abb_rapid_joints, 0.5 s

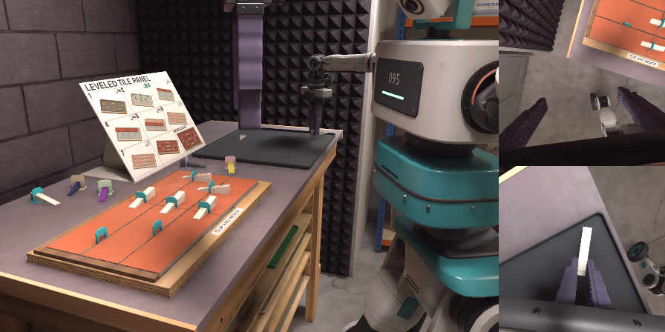R joints 85 121 -88 83 -88 89 113, 127 -720 931, 0 0 -100, -48 88 0, 14. L joints 140 40 -116 82 125 -104 37, 458 268 1192, 0 0 -100, 0 -100 0, 128. Torso joints 360. Base. Camera 490 768 1277, -7 -95 -31, -100 8 -1
T_ROB_R: MoveAbsJ [85.4,121.4,-87.9,82.7,-87.6,88.5,112.6], vmax, fine, tool0;
T_ROB_R: g_MoveTo 14.0;
T_ROB_L: MoveAbsJ [139.7,40.4,-116.3,81.8,124.7,-103.7,37.1], vmax, fine, tool0;
T_ROB_L: g_MoveTo 128.0;
Set_torso [360.4];
Set_base [0.0,0.0,0.0];

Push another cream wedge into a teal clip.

T_ROB_R: MoveAbsJ [84.6,120.9,-78.7,81.6,-88.4,97.2,112.3], vmax, fine, tool0;
T_ROB_R: g_MoveTo 0.0;
T_ROB_L: MoveAbsJ [139.7,40.5,-116.4,82.2,124.6,-103.4,37.2], vmax, fine, tool0;
Set_torso [362.7];
Set_base [0.0,-0.1,0.0];
